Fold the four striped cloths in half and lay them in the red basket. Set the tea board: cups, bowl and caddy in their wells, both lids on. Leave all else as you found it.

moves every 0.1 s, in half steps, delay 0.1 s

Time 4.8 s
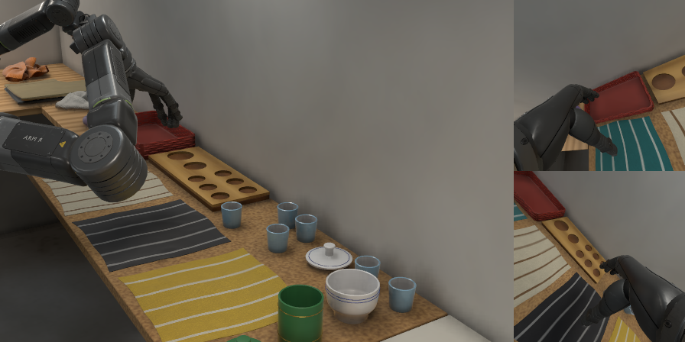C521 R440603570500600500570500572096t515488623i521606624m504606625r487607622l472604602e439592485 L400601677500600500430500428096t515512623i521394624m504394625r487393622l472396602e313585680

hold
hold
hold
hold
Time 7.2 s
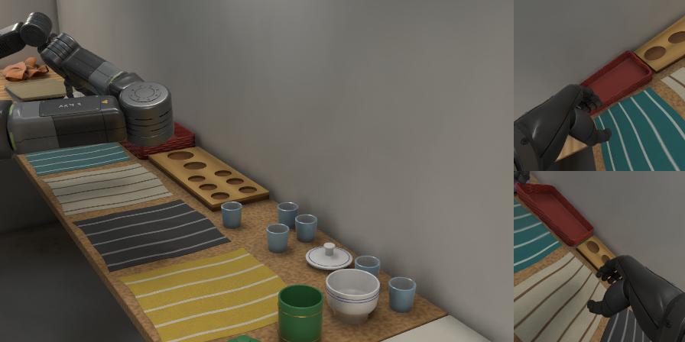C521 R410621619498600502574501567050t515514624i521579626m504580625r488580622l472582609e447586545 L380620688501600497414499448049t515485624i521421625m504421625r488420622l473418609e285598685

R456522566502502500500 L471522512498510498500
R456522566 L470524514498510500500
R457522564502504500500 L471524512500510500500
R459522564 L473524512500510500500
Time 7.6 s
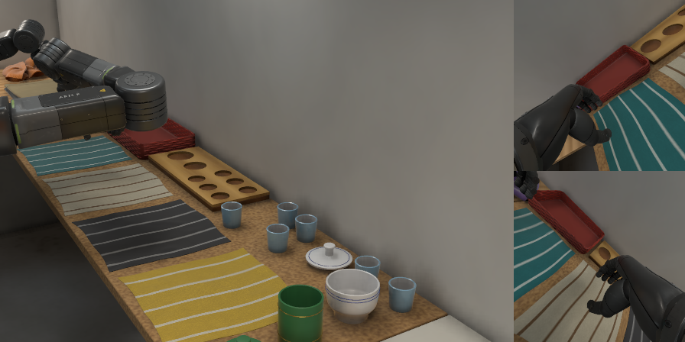C521 R402625632497600502575500566050t515514624i521580626m504579625r488580622l472582609e441586560 L374625691501600496411500454050t515485624i521421625m504421625r488420622l473418609e277600684

R457524564 L471522510500512500500
R457522564502502500500 L471522512498510500500
R457522564 L471522512498510498500
R456522566504504501500 L471524512498510498500
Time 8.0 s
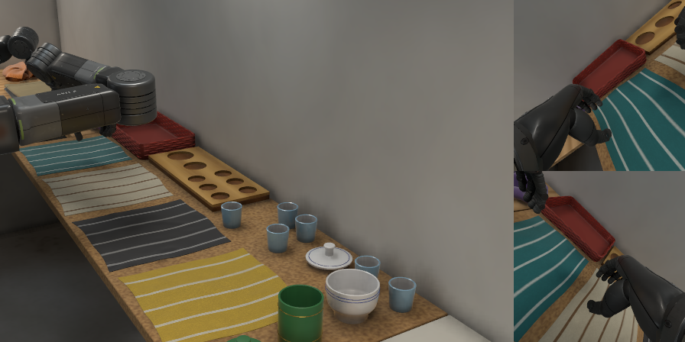C521 R393630645497600503576500565050t515514624i521580626m504579625r488580622l472582609e433588574 L369630693502600496408500461050t515485624i521421625m504421625r488420622l473418609e270602682

R459522563 L473522510500510500500
R466518552 L477518509500508500500
R475512537 L484512507500506500500
R487506520502502500500 L491506502500504500500
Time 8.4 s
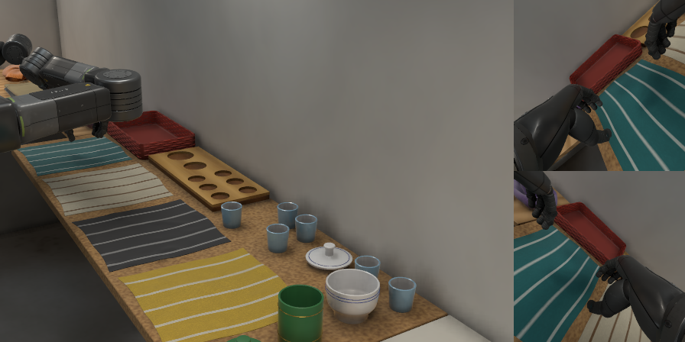C521 R387634656497600503577500563050t515514624i521580626m504579625r488580622l472582609e425589583 L365634695502600495406500466050t515485624i521421625m504421625r488420622l473418609e264603681

hold
hold
hold
hold
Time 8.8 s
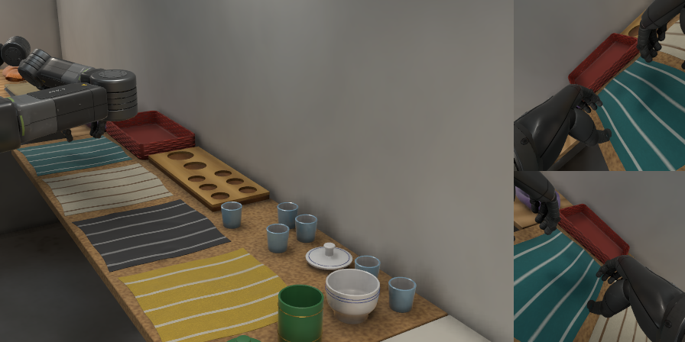C521 R386635657497600504578500563050t515514624i521580626m504579625r488580622l472582609e424590584 L364635696502600495406500467050t515485624i521421625m504421625r488420622l473418609e264603681

R498496498
R499494496 L499494496
hold
hold
hold
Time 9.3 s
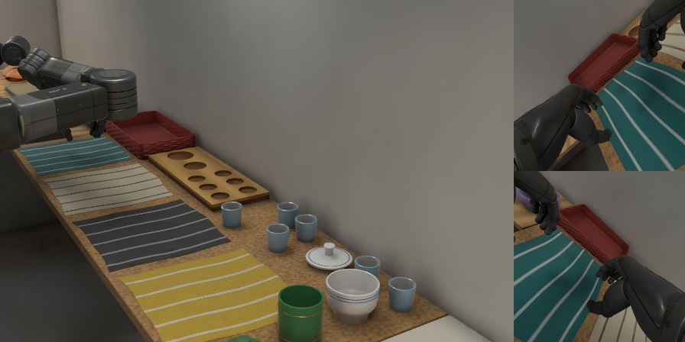C521 R385634657497600504578500563050t515514624i521580626m504579625r488580622l472582609e424589584 L364634695502600495406500467050t515485624i521421625m504421625r488420622l473418609e264603681

R501508496 L501508496
R501522496 L501520496
R501538496500498502500 L501538496
R500548498 L500546498
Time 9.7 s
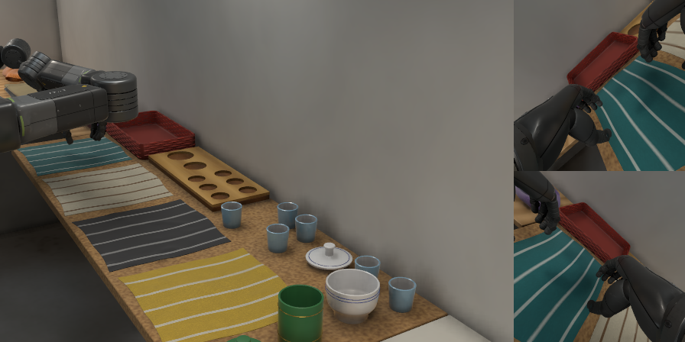C521 R386638657497600504578500563050t515514624i521580626m504579625r488580622l472582609e425592583 L364638695502600495406500467050t515485624i521421625m504421625r488420622l473418609e264604680

R502554498 L500554498
R503554497 L501552496
R503544497 L501544496
R501532496 L501530496
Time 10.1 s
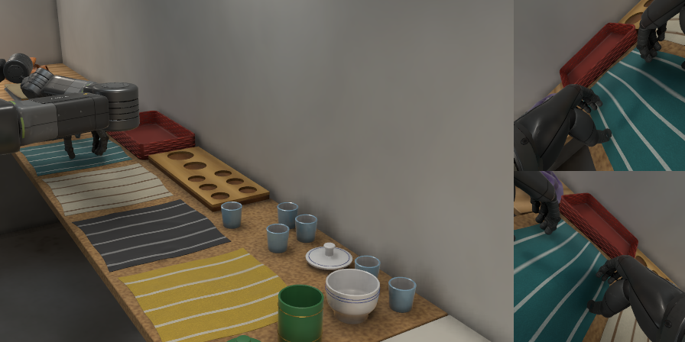C521 R386649657496600504577501564050t515514624i521580626m504579625r488580622l472582609e425597583 L364650695502600495406500467050t515485624i521421625m504421625r488420622l473418609e263608679

R500516498 L500514498
L500504498
hold
hold
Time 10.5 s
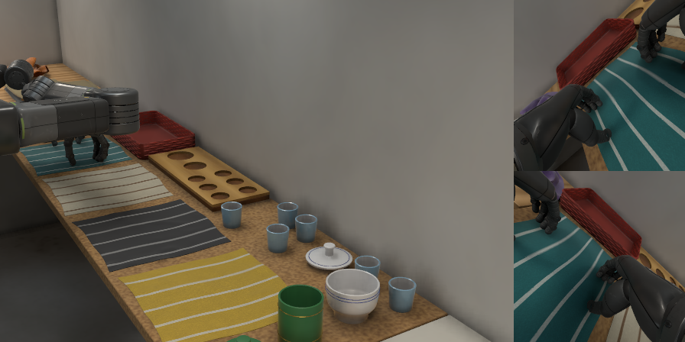C521 R386651657496600504577501563050t515514624i521580626m504579625r488580622l472582609e425598583 L364651695502600495406500467050t515485624i521421625m504421625r488420622l473418609e263608679

hold
R500498498 L500498498
R500502498 L500502498
R500504498 L501504496
R498506498 L499506496
hold
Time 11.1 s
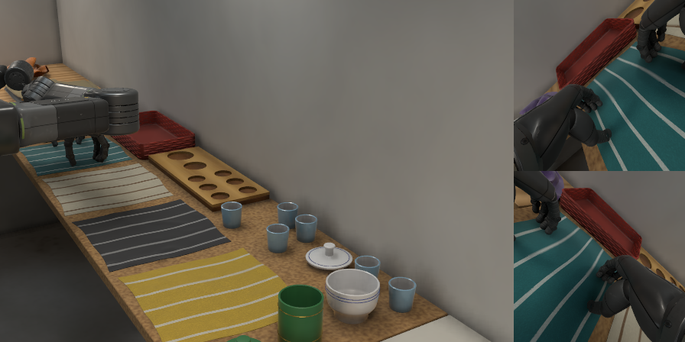C521 R386651657496600504577500563050t515514624i521580626m504579625r488580622l472582609e425598583 L364651695502600495406501467050t515485624i521421625m504421625r488420622l473418609e263609679

L498506498
hold
Lt500501500
Lm500499501
hold
Rm500500501
R499506496
hold
Lm500498501
hold
Rt500503500i500497500m500498501r500497500l500497500 Lt500498500i500503500m500502500r500503500l500503500
Rt500505500i500495500m500495501r500495500l500495500 Lt500495500i500505500m500505500r500505500l500506500
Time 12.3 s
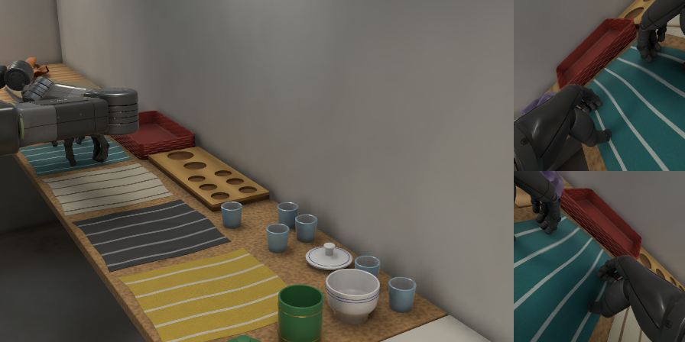C521 R386651657497600504577500563049t515515624i521578626m504579625r488578622l472580609e425598583 L364651695502600496406501467049t515486624i521422625m504422625r488422622l473420609e263609679

R498504498i500495500m500495500r500495500l500495500 L498504498i500505500r500505500
Rt500505500i500494500m500499500r500495500l500495500 Li500505500r500505500l500506500
Rt500504500i500494500r500495500l500495500 Lt500495500i500505500m500499500r500505500l500505500
R499504496t500505500i500494500r500495500l500495500 Lt500495500i500505500m500499500r500505500l500505500
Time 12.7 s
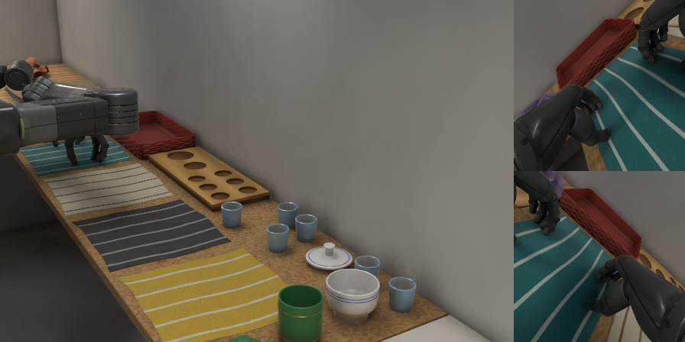C521 R386651657497600504577500563041t515519625i521570626m504579625r488572622l472573609e425598583 L364651695502600495406501467043t515484625i521429625m504422625r488429622l472428609e263609679

Rt500505500i500494500r500495500l500495500 Lt500495500i500505500r500505500l500505500
Rt500506500i500494500m500500501r500495500l500495500 Lt500494500i500505500r500505500l500505500
Ri500494499r500495500l500495500 Lt500494500i500505500r500505500l500505500
R500506498t500507499i500494499r500495500l500495500 Lt500493500i500505500r500505500l500505500
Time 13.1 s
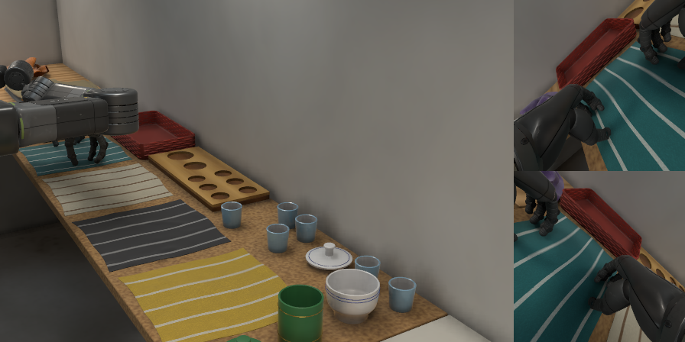C521 R386651657497600504577500563034t515522625i521563625m504580625r488565622l472567609e425598583 L364651695502600495406500467039t515482625i521435625m504421625r488435622l472434609e263609679

Rt500507499i500495500r500495500l500495500 Lt500498499i500505500r500505500l500505500
Rr500495500l500495500 L500506498i500505500r500505500l500505500
Rt500505500i500496500r500495500l500495500 Li500505500r500505500l500505500
R499504496t500504500i500495500m500501500r500495500l500495500 Li500506500r500505500l500505500
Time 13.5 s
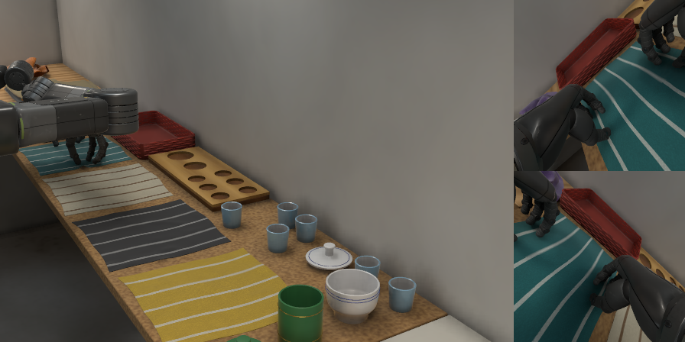C521 R386651657497600504577500563026t515528624i521559625m504579625r488560622l472561609e425598583 L364651695502600495406501467037t515482624i521440626m504421625r488441622l472440609e263609679

Rt500504500i500495500r500494500l500495500 Lt500498500i500506499m500499500r500505500l500505500
Rt500505500i500495500r500494500l501495500 Li500506499r500505500l500505500
Rt500506500i500494500r500494500l501495500 Lt501487498i500508497m500503500r500494500l501493500
Ri500494499r500494500l500495500 Lt502475494i499514494m500507499r500493500
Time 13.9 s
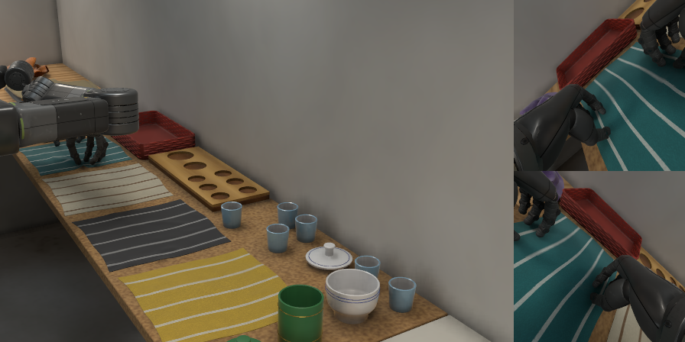C521 R386651657496600504577500564021t515530625i521552626m504580625r488553622l473555609e425598583 L365651695503600495406501467031t515479624i521443626m504422625r488444622l472443609e263609679

Rt500502499i500494498r500494500l500495500 Lt503468490i499517492m500510498r500495500l501494500
Rt501514496i499494498m500496500r500509499l500508500 Lt502477492i499512495m500511498r500501500l500499500
Rt502526491i499491496m500493499 Li499510497m500509499r500503500l500503500
R498498498t504531486i499487493m500491498r500509500 L500498498500500500500t500508505i500497503m500496502r500505500l500505500
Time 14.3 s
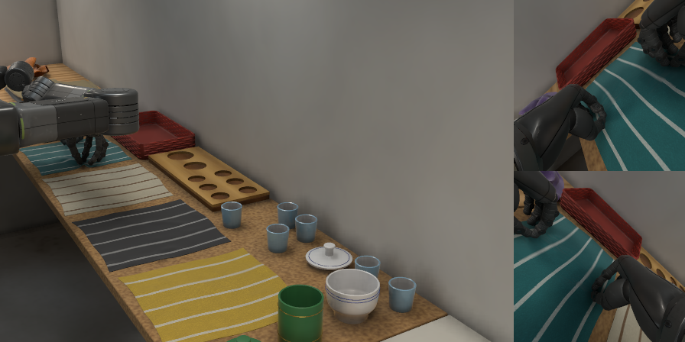C521 R386652657496600504577500563008t514541623i521548625m504578624r487558621l472560609e425598583 L365652695503600495406501467004t515459620i521451624m504430624r488441622l473439609e263609679

Rt504526488m500491499l500502500 Lt500507505i500499502m500494502r500506500l500505500
Ri499484492 L498498498t500503503i500501501r500506500l500505500
Ri500482492r500498500l500499500 Lt500498501i500503500r500506500l500505500
Rt506521490i500481492m500498500l500498500 Lt500497501r500506500l500505500
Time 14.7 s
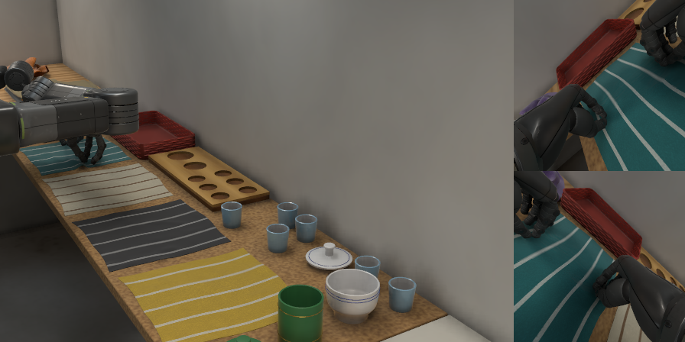C521 R386651657496600504577500564000t512545621i520550625m504570624r487559622l472560609e425598583 L365651695503600495406501467009t515463624i521451625m504426625r487448622l472445609e263609679

Rt506521490r500498500 Lt500496500r500506499l500505500
Rt503492504i501501500m500503502 Lt500495500l500505500
Rt504492505m500498502r500495500l500495500 Lt500493499
Rt504493504r500495500l500495500
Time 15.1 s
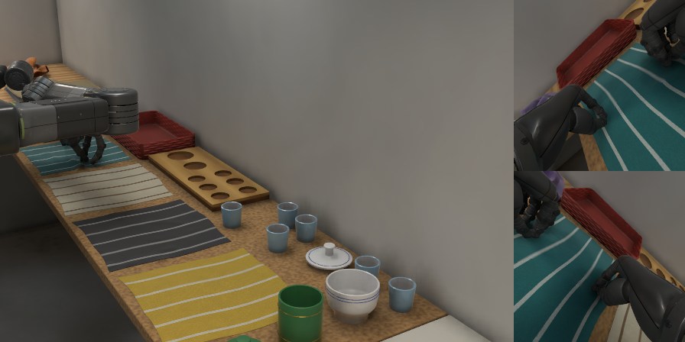C521 R386651657496600504577500563000t510547622i521547624m504569625r487554622l472556609e425598583 L364651695503600495406501467009t515461625i521450625m504424625r487453621l472451609e263609679

Rt504497503i501501501m500495500r500494500l500494500 Lt500492499
R500498498t504487503i501510502m500491500r500508500l500506500 L500500498t500502499i500493500m500513500r500489500l500491500
R502492498t505481502i501517501m500497499r500515500l500512500 L498494498t501514498i501484500m500510500r500477502l499481501
R502484498t505480501i500524501m500505499r500519500l500516500 L498488498500500502500t501519497i501481500m500501500r500479501l500477500
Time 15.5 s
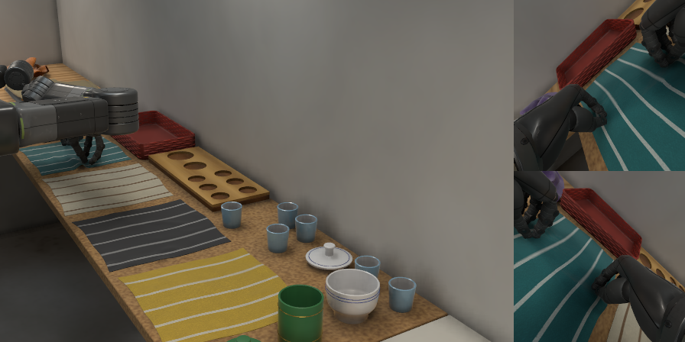C521 R386651657496600504577501564007t513538624i522555625m504563625r487560622l472560609e425598583 L365651695502600495406501467010t515463625i521444625m504432626r487442622l472442610e263609679

R504478499t502479500i499519500m500512499r500517500l501515500 L497480497t500524498i500480500m500489499r501484500l500482500
R503480497t500479500i499519500m500517500r500518500l501517500 L497480497t500520500i499480500m500486500r500486499l501482499
Rt500479501i499519500m500519501l500518500 Lt499517501i499481500m500484500r500482500l500482499
R500496498t500484500i500516500m500516501r500514500l501515499 L500494498t500512501i500485500m500487500l501485498
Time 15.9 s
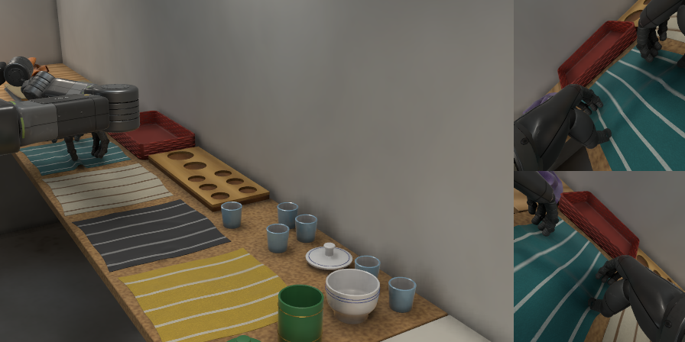C521 R386648657496600504577500563055t515512625i521582626m504582625r487582622l472583610e425596583 L364648695502600495406500467058t515490624i521417626m504418625r487420622l472416610e263608679

Rt500491500m500509500 Lr500489499
Rl500505498 Lr500494499
Ll500499500
Lt500501500i499499500m500502500r500499500l500499500
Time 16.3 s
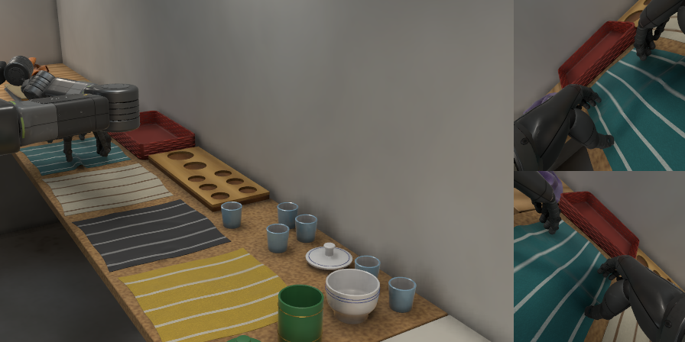C521 R387648657496600504577501563073t515503624i521591626m504591625r487591622l473590609e425596583 L364648695502600495406500467073t515497624i521409626m504410625r487409621l473408608e263608679

Lt500505500i498495500m500516495r500510499l500503501
Lt500510500i496489499m501535479r501533488l503524502
Lt500512499i495490499m502541458r502547465l506549486
Lt500510498i496491498m502527457r502537452l506547463
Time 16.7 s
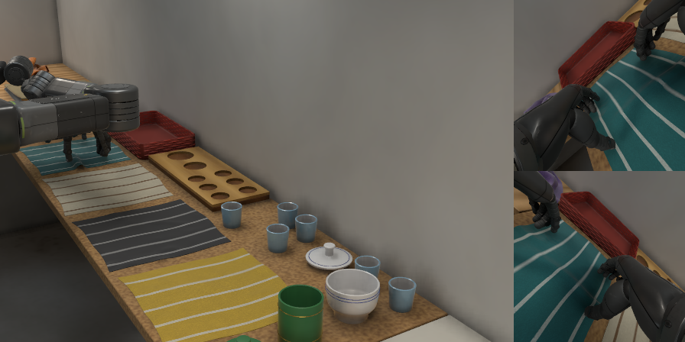C521 R386648657496600504577500563073t515503625i521591626m504591625r487591622l473589609e425596583 L364648695502600495406500467070t515507624i517398625m505446602r488444606l475437608e263608679

Lt500505499m501510473r502516463l504525452
Lr501503483l501504471
Ll499497489
Lm500500499r500500498l500499497
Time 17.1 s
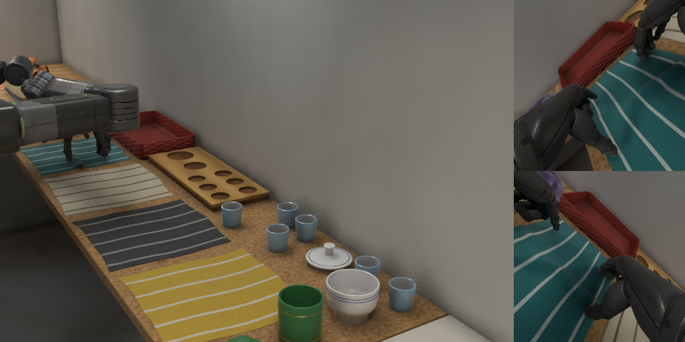C521 R386648657496600504577500563073t515503625i521591626m504591625r487591622l473589609e425596583 L364648695502600495406500467072t515512623i515394624m506456575r490460569l478460562e263608679

Rt500499500i500501500m500498500 Lr500500498l500499497
Rt500496500i498506500m500484495r500492499l499501500 Lr500499497l500501497
Rt500490500i496511500m501465479r501469488l502478501 Lr500500498l500500499
Rt500488499i495512498m502459458r502454465l506453485 Ll500500499
Rt500490498i496508498m502473457r503462453l506453461 Lr500500499
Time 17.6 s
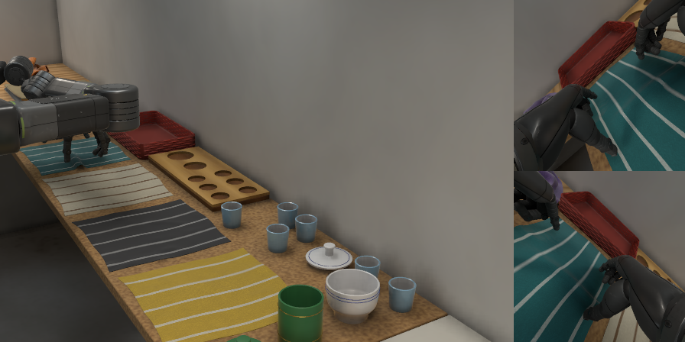C521 R386648657496600504577500563070t515491624i517603625m505548592r489548597l477551602e425596583 L364648695502600495406500467072t515512623i515394624m506456574r490460567l478461560e263608679

Rr502483460l503476452
Rl500497471
Rl499503489
Rt500505501i500499500r500500497l501501496 Lt500499500i500501500
